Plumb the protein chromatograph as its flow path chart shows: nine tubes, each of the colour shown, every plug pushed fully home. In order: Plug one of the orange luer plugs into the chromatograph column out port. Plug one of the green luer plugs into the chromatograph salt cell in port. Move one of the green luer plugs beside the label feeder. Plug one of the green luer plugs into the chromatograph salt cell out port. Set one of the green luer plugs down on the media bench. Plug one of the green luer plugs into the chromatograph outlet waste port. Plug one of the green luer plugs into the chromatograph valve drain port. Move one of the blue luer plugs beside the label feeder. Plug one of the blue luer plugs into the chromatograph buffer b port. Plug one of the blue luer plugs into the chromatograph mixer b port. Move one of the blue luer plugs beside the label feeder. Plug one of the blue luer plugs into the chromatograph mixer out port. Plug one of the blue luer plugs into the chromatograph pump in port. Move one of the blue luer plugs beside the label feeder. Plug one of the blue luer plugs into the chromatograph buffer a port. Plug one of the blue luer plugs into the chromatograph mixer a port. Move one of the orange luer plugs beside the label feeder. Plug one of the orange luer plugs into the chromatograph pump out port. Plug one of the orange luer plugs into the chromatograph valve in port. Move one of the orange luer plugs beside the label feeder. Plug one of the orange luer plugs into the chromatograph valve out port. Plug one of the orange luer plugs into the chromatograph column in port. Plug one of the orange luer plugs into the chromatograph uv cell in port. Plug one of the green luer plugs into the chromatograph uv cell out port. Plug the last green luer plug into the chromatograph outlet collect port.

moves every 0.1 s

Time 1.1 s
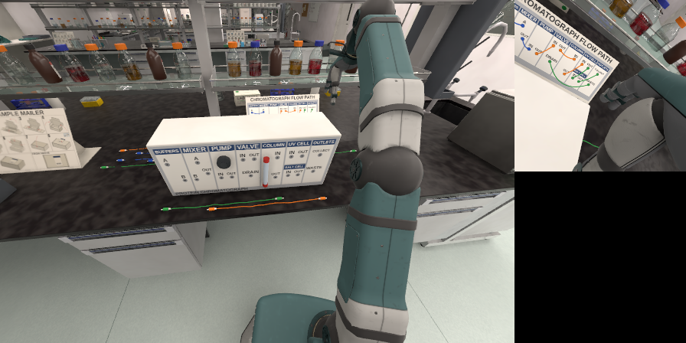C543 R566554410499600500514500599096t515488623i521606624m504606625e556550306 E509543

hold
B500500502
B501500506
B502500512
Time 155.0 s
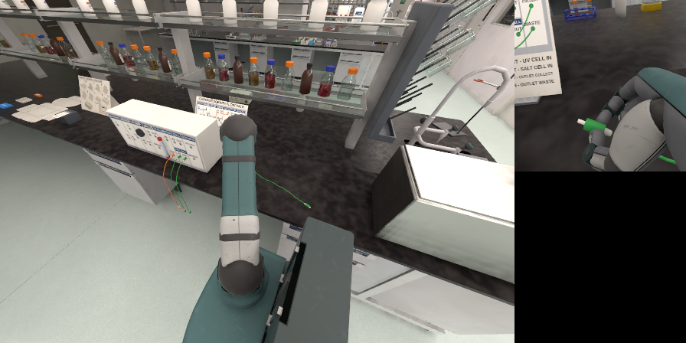C545 R475669443444567549568504573001t518535606i519556608m507544563e489563350 E434546

R485466459504503511500t503518490i504483489
R485465459504503511500
R486464460504503511500
R489462462504504512500
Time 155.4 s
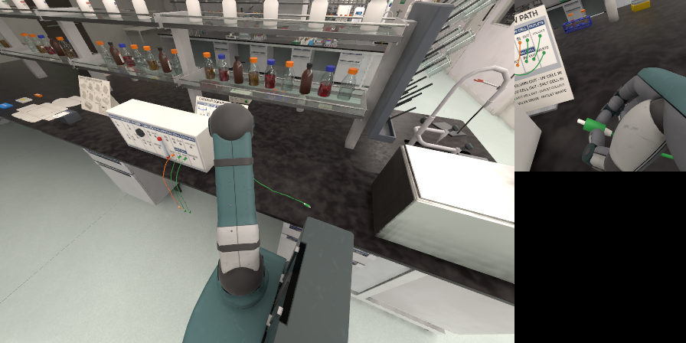C545 R470654426437554556571510570001t518535606i519556608m507545563e488549335 E434546

R493460465504504513500
R498457469504505513500
R504453473504506513500
R510452478504507513500
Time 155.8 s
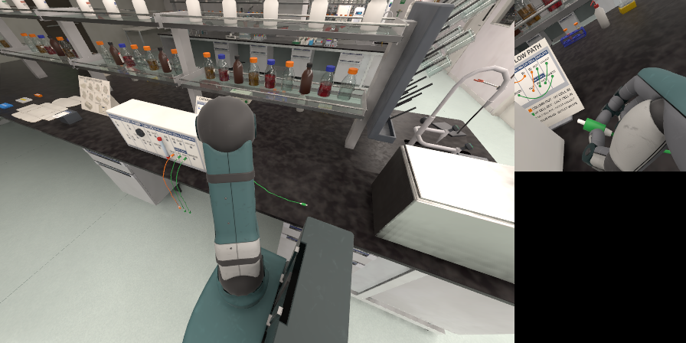C545 R471634414434538564574520564001t518535606i519556608m507545563e489538316 E434546

R515452484504508513500
R520452490504509513500
R524452495504510512500
R526453497504510511500
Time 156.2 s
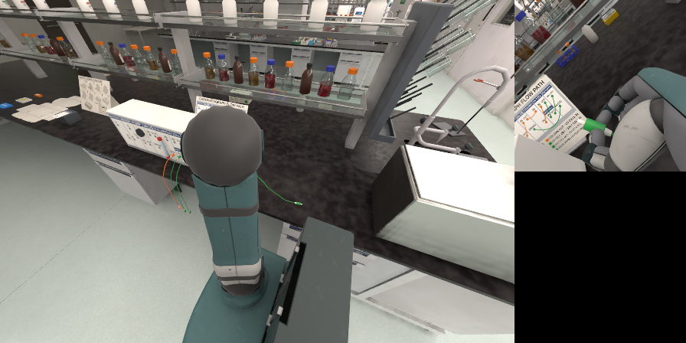C545 R480613410438522575578530555001t518535606i519556608m507545563e491532295 E434546

R526454499504510511500
R520452500504508511500
R510450499504506512500
R493454497503502511500
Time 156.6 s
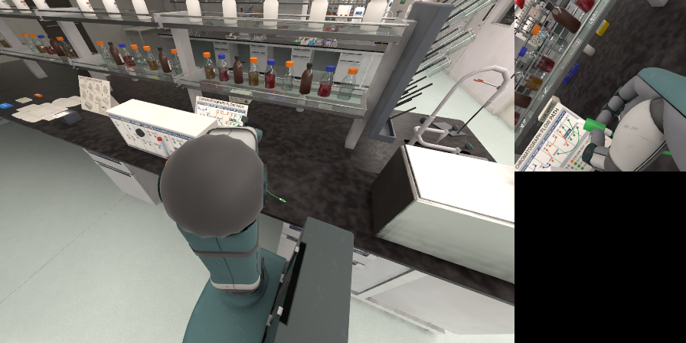C545 R487595410443510582578540549001t518535606i519556608m507545563e492531279 E434546

R474462495502496509500
R459472495501492506500
R451479496500490505500t502516491i503485490
R448483495500489504500t503518490i504483489
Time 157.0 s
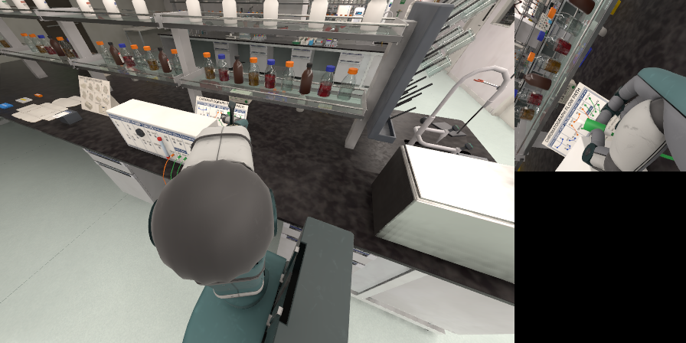C545 R469580408434501575567548557001t518535606i519556608m507545563e493532271 E434546

R446484493500488503500
R445486491499488503500
R445485491499488504500
R445485490499488504500
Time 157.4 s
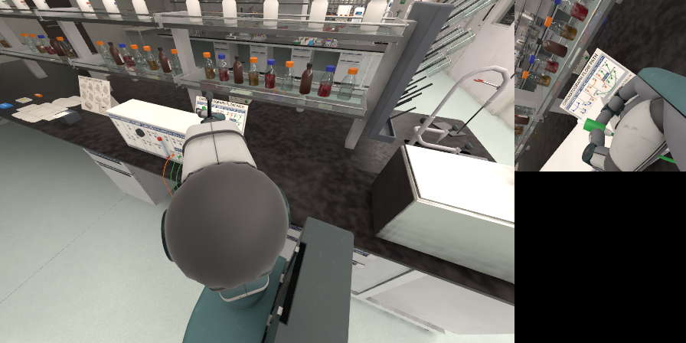C545 R447573404423498564554551567001t518535606i518556608m507545563e496532270 E434546

R445485489499488503500
R447486488499489503500
R449487486499489503500
R455488487499491503500
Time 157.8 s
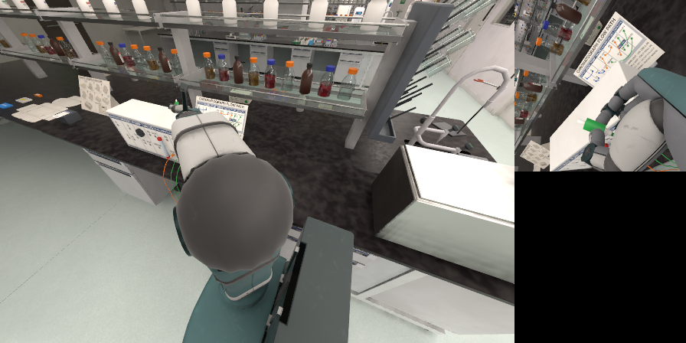C545 R426567398414495551541555573001t518535606i518556608m507545563e497532273 E434546

R464490489499492502500
R476494493499495501500
R488497497
Rt502514492i503486491
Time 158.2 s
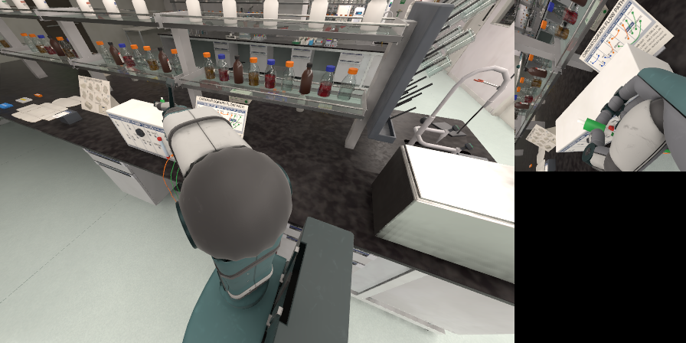C545 R418565396412495547536556574001t518535606i518556608m507545563e497532275 E434546

Rt502510495i502490494m500501499
Rt502508496i502492495
hold
hold
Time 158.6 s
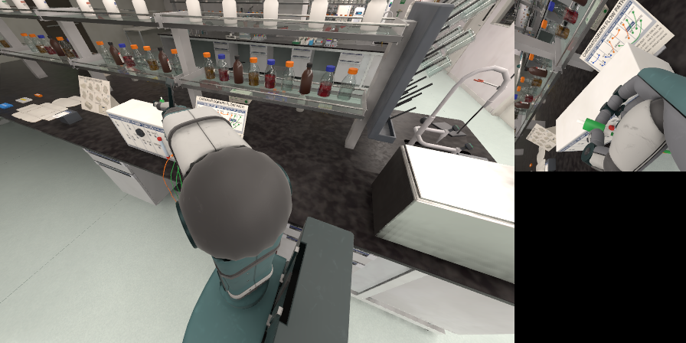C545 R418565396412495546536556575001t518535606i519556608m506546562e497532275 E434546

hold
hold
hold
hold
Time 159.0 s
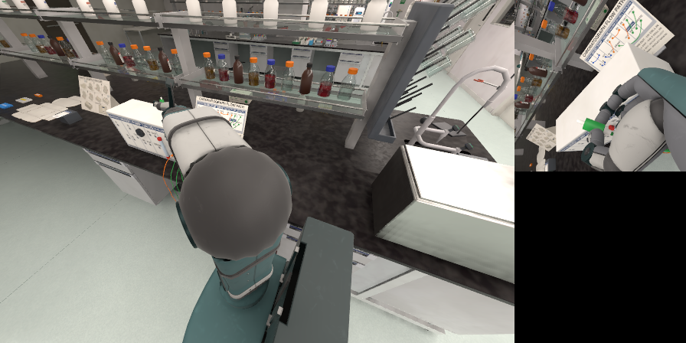C545 R418565396412495546536556575001t518535606i520556608m506546562e497532275 E434546

hold
hold
hold
R499500499
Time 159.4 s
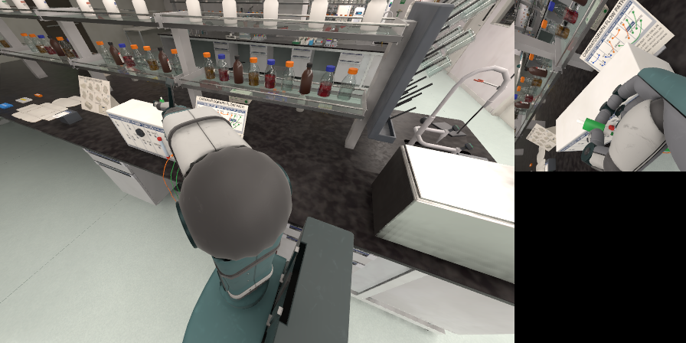C545 R418565396412495546535556575001t518535606i520556608m506546562e497532275 E434546

B503500500
R500500500500500500500 B513500501
B526500503
B539500505
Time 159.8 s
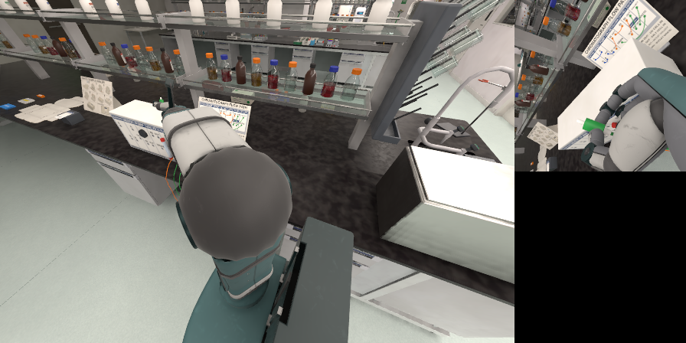C545 R418564396411494546535556575001t518535606i520556608m506546562e499532274 E434546

B549500507
B557500508
B562501509
B564501509
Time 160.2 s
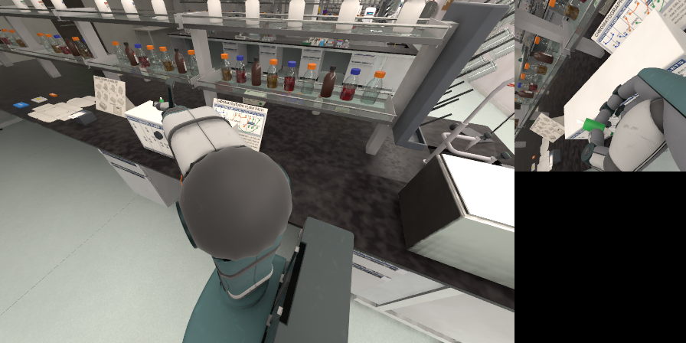C545 R418565396411495546535556575001t518535606i520556608m506546562e500532274 E434546

B563500507
B559500506
B553500508
B544500507
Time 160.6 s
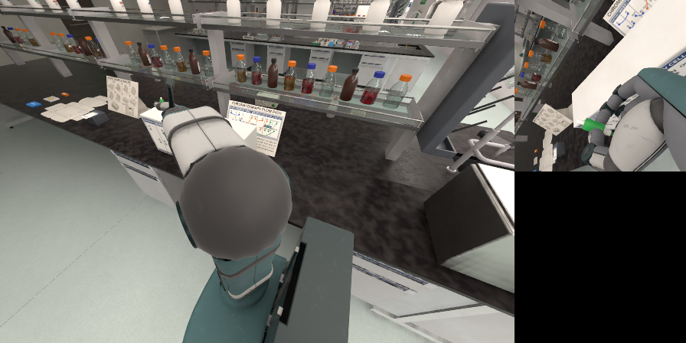C545 R418565396411495546535556575001t518535606i520556608m506546562e497532275 E434546

B533500505
B520500503
hold
hold
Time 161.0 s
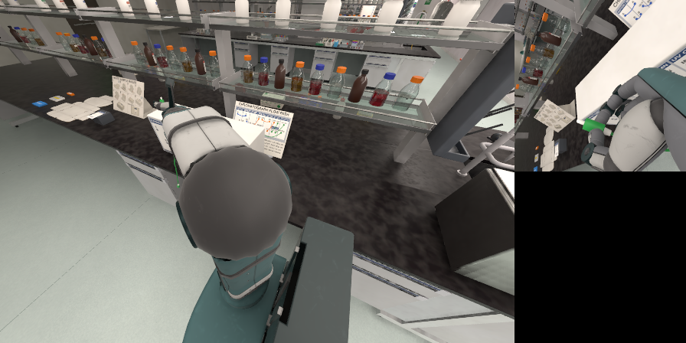C545 R418565396411495546536556575001t518535606i520556608m506546562e497532275 E434546

hold
hold
hold
hold
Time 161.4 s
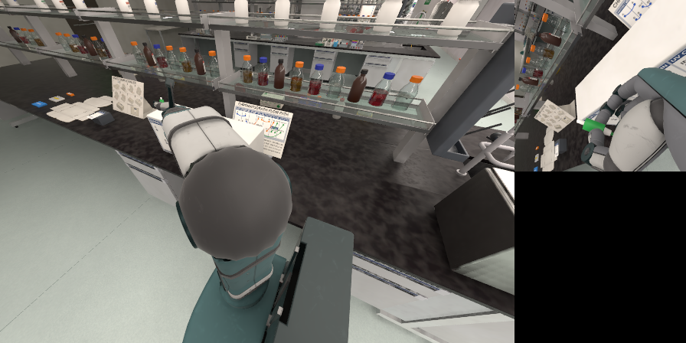C545 R418565396411495546535556575001t518535606i520556608m506546562e497532275 E434546

hold
hold
hold
hold
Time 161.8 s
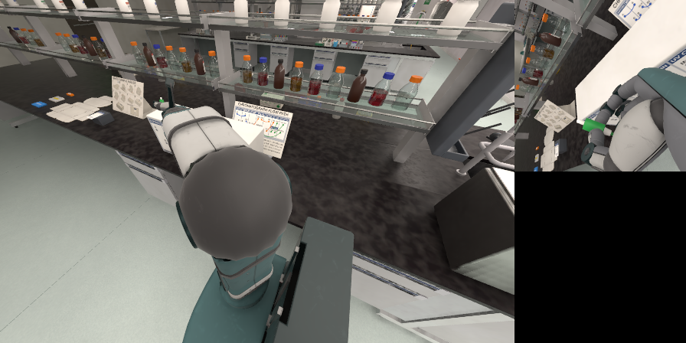C545 R418565396411494546535556575001t518535606i520556608m506546562e497532275 E434546

hold
hold
hold
hold
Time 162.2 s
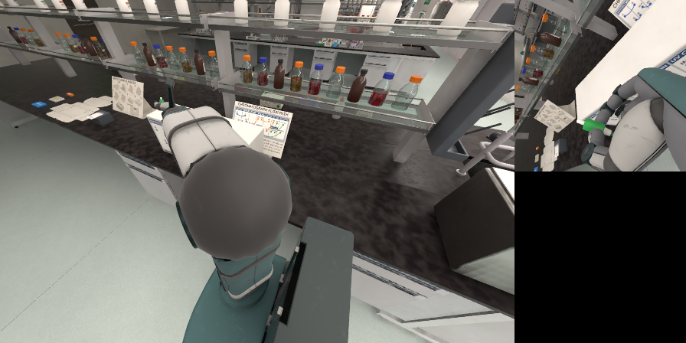C545 R418565396411494546535556575001t518535606i520556608m506546562e497532275 E434546

hold
hold
hold
hold
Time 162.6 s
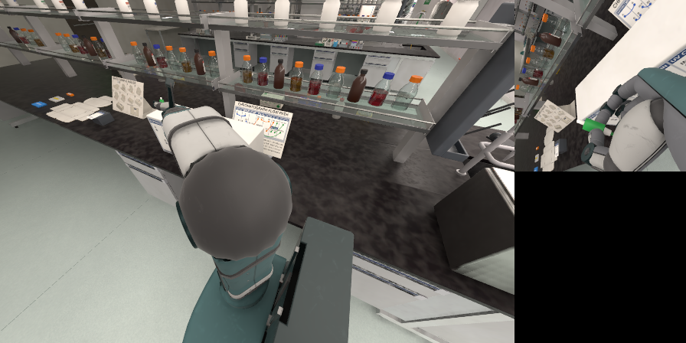C545 R418565396411494546535556575001t518535606i520556608m506546562e497532275 E434546

hold
hold
hold
hold
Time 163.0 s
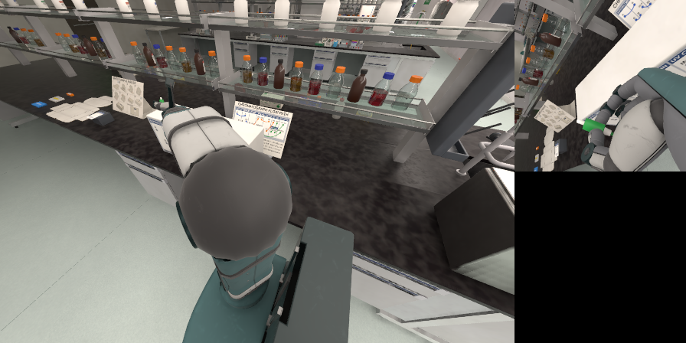C545 R418565396411494546535556575001t518535606i520556608m506546562e497532275 E434546

hold
hold
R506502500496502500500
R512504501491504501500
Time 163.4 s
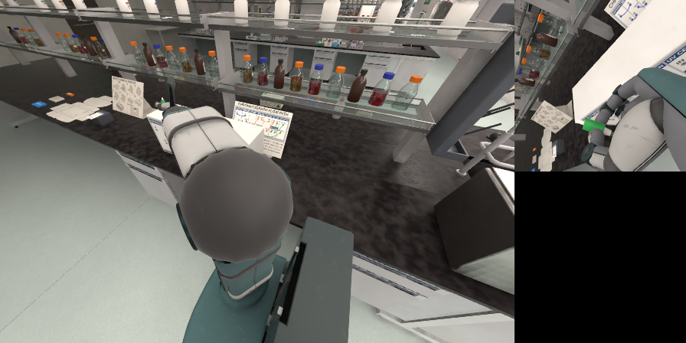C545 R420565396412496548537559572001t518535606i520556608m506546562e497532275 E434546

R516506502488506502500
R519507503485507502500
R521508503484508502500
R523508501484509502500t502509496i501491495m500499501
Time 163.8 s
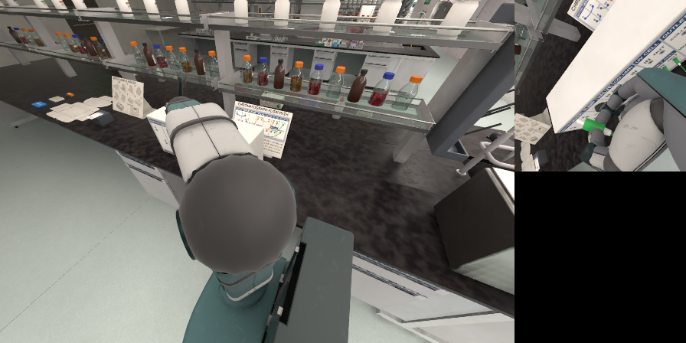C545 R428569397418505557541574553001t518535606i520556608m506546562e498532273 E434546

R524508500484510502500t502511494i501489493
R525508500484510501500t502513494i502487492
R524508499484510501500t502515492i503486491
R524508499484511502500t502516491i503485490
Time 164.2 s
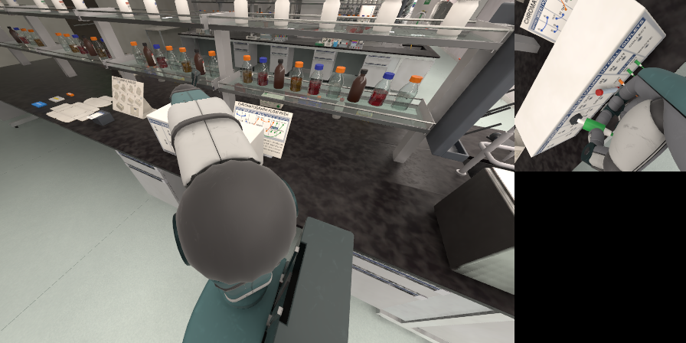C545 R438573397427517566545585528001t519535606i518556608m507545563e498532271 E434546

R524507499485512502500t503518490i504483489
R525508499485512501500
R525511498486512502500
R525518497488513502500i504483488
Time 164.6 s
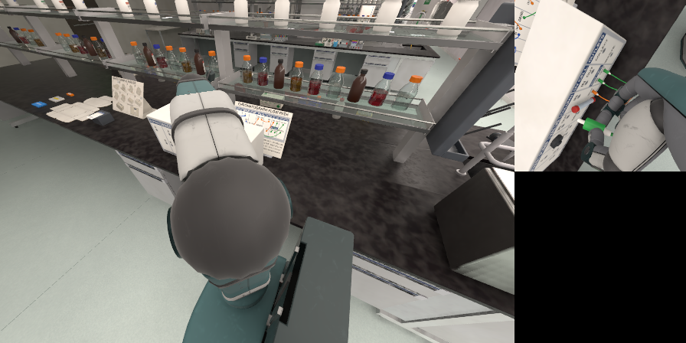C545 R449578396439530573545589501001t519535606i518556608m507545563e496532272 E434546

R520532499495510504500
R514547501504507505500
R508555501510504505500
R505557500512502505500
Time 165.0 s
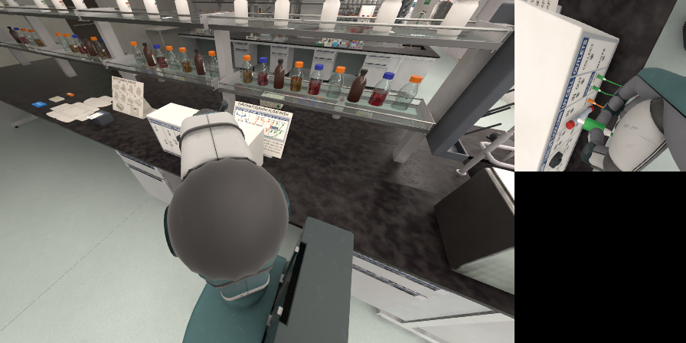C545 R454594396444523579539592501001t519535606i518556608m507545563e496532272 E434546

R504557499510501503500
R504556499507501502500
R505556500
R505555502499501499500
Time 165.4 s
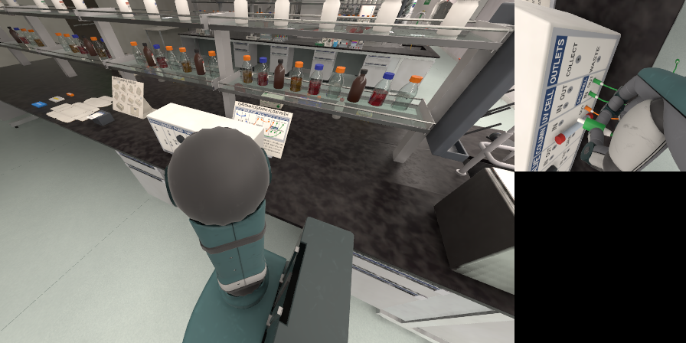C545 R455618396444512582536593510001t519535606i518556608m507545563e492531282 E434546

R505554503494501498500
R506554504492502498500
R506554505492502498500
R506553507492502497500t501516491i503484489
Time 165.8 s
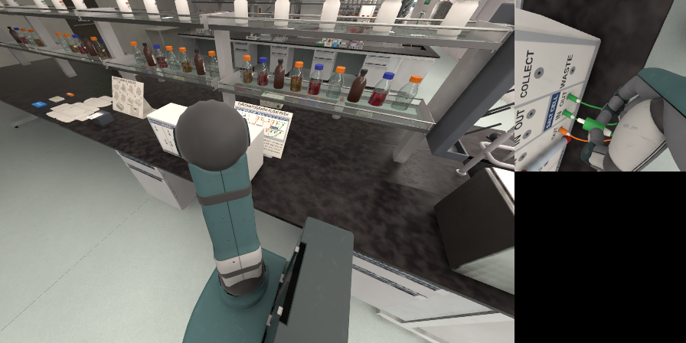C545 R457641398447521582538592501001t519535606i518556608m507545563e486534303 E434546

R507552510491502497500t501517490i504483488
R508550513490502497500
R510544518488503497500
R512537523488504497500
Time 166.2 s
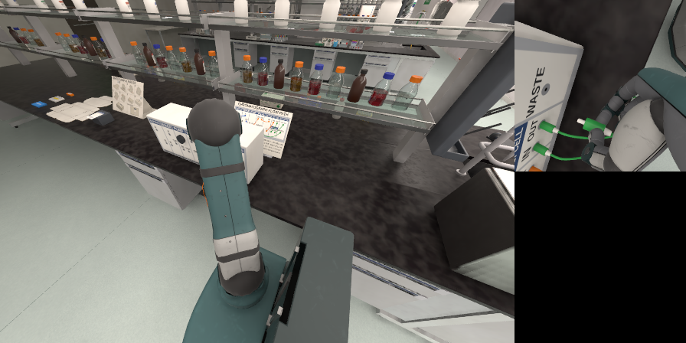C545 R460663403451536579542590486001t518535606i518556608m507545563e482542323 E434546

R512526522490504498500
R509516517492503498500
R506507509
Rt501514493i503486491
